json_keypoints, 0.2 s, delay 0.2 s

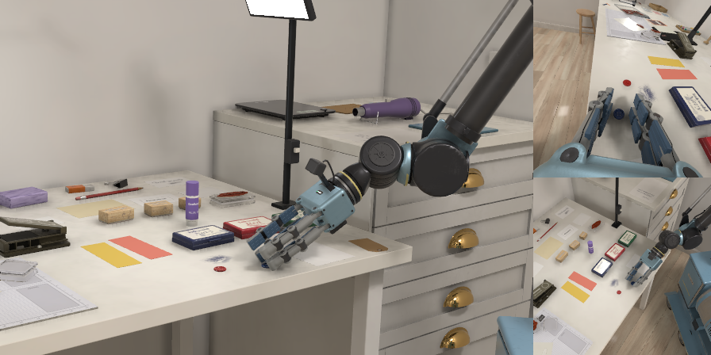R 133 629 31, -41 72 -56, 87 50 0, 40. Camera -1314 484 492, 97 10 -22, 11 -99 3
{"arm": {"points": [182.2, 542.9, 97.6, 106.8, 614.5, 30.6, 158.3, 644.2, 30.9]}}

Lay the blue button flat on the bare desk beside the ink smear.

{"arm": {"points": [178.1, 550.4, 130.5, 93.8, 616.9, 63.7, 162.9, 656.9, 64.0]}}
